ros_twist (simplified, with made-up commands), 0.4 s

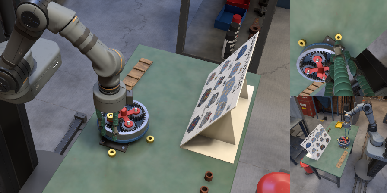R 475 -99 96, 0 0 -100, -16 -99 0, 34. Base. Camera 858 -919 1135, -22 68 -70, 94 34 3

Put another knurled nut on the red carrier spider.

twist: {linear: {x: 0.015, y: -0.033, z: -0.035}, angular: {x: 0.00, y: 0.01, z: 1.64}}
gripper: {position: 0.034}
cmd_vel: {linear: {x: 0.000, y: 0.000}, angular: {z: 0.000}}
